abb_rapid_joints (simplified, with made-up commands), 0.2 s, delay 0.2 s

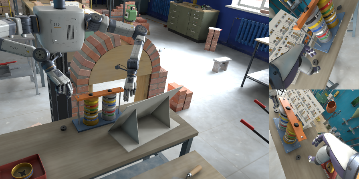R joints 97 51 -108 114 67 -46 39, 539 -136 235, 0 0 -100, 82 57 0, 46, tips 15 16 124, 23 77 126, 6 77 126, -10 40 66, -21 39 60. L joints 56 71 -86 109 63 -30 9, 484 286 85, 1 0 -100, -80 59 -1, 46, tips 15 -17 125, 23 -78 126, 6 -77 125, -10 -40 66, -21 -39 60. Torso joints 837. Base. Camera 1554 -395 856, -72 50 -49, 52 85 10
T_ROB_R: MoveAbsJ [97.3,50.5,-107.5,113.6,66.7,-45.7,39.2], v10, fine, tool0;
T_ROB_R: g_MoveTo 45.6;
T_ROB_R: Set_thumb [15.1,16.2,124.1];
T_ROB_R: Set_index [23.3,76.6,125.5];
T_ROB_R: Set_middle [6.1,77.2,125.6];
T_ROB_R: Set_ring [-9.7,40.0,66.3];
T_ROB_R: Set_little [-21.5,39.3,59.5];
T_ROB_L: MoveAbsJ [56.4,71.5,-86.2,109.3,63.3,-30.3,9.4], v10, fine, tool0;
T_ROB_L: g_MoveTo 45.7;
T_ROB_L: Set_thumb [15.2,-16.7,124.6];
T_ROB_L: Set_index [23.3,-77.6,125.5];
T_ROB_L: Set_middle [6.0,-77.0,125.5];
T_ROB_L: Set_ring [-10.0,-39.8,65.8];
T_ROB_L: Set_little [-21.5,-39.1,59.7];
Set_torso [836.9];
Set_base [0.0,0.0,0.0];

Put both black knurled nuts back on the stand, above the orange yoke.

T_ROB_R: MoveAbsJ [85.8,49.9,-110.9,108.4,53.8,-36.6,41.8], v300, fine, tool0;
T_ROB_R: g_MoveTo 46.0;
T_ROB_R: Set_thumb [15.2,16.1,124.1];
T_ROB_R: Set_index [23.3,76.8,125.5];
T_ROB_R: Set_middle [6.9,77.8,124.8];
T_ROB_R: Set_ring [-9.7,40.0,66.4];
T_ROB_R: Set_little [-20.9,38.8,58.8];
T_ROB_L: MoveAbsJ [56.3,65.4,-87.0,97.2,72.1,-27.3,-1.2], v300, fine, tool0;
T_ROB_L: g_MoveTo 45.8;
T_ROB_L: Set_thumb [15.3,-16.5,124.5];
T_ROB_L: Set_index [23.3,-77.7,125.5];
T_ROB_L: Set_ring [-10.0,-39.9,65.9];
T_ROB_L: Set_little [-21.1,-39.1,60.2];
Set_torso [838.7];
